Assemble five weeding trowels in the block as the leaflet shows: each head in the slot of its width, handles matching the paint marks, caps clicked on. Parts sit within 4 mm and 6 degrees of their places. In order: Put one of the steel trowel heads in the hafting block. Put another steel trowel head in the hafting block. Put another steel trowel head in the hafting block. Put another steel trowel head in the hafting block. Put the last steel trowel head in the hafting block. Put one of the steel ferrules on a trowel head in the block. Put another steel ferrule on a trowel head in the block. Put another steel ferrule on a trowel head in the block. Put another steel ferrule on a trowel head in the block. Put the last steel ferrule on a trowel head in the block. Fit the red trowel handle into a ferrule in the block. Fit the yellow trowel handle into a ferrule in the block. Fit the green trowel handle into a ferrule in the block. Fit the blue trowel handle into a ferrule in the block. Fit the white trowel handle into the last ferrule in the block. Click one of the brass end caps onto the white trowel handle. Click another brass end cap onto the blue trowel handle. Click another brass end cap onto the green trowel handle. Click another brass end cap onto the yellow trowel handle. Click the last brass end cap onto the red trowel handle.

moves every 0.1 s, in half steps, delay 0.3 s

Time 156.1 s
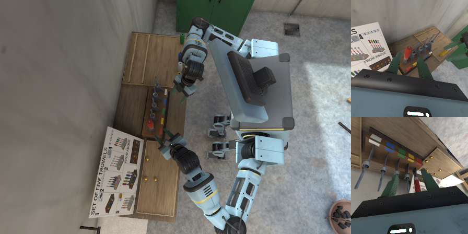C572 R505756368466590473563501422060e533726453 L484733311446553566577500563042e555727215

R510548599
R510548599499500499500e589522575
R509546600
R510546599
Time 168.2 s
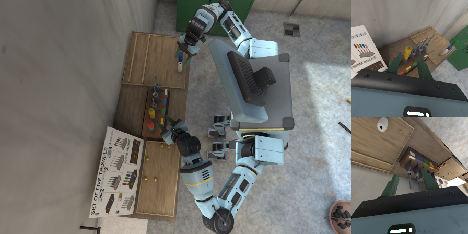C572 R509748419466590473563500423060e568730488 L485733327446553566577500563042e543724222

R509542600
R509544600
R509544600
R509542600
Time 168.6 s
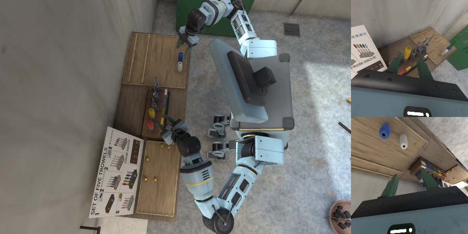C572 R512759444467591473563500423060e592734496 L485733327446553566577500563042e543724222

R509544600
R509544600
R509544600
R509542600
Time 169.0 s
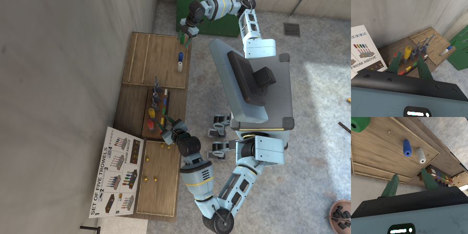C572 R514769467467591473563500423060e605734498 L485733327446553566577500563042e543724222

R507542599
R507542590
R505542561
R502538527
